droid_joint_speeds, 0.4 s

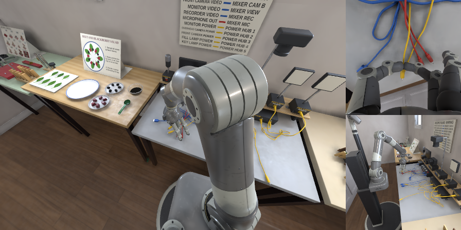R joints -56 23 -19 114 -6 55 139, 424 296 37, -3 -5 -100, -52 -85 5, 0, tips 0 -12 157, 30 105 172, 0 9 160, -30 100 174. Torso joints 658. Base. Head 16 52. Camera 12 178 701, 59 17 -79, 28 -96 0

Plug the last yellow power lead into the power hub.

[-0.02, -0.06, -0.01, -0.01, -0.05, 0.08, 0.00, 1.00, 0.000, 0.003, -0.001, 0.000, -0.012, 0.005, 0.000, -0.002, -0.002, 0.000, -0.009, 0.005, 0.000, 0.000, 0.000, 0.000, 0.00, 0.00]
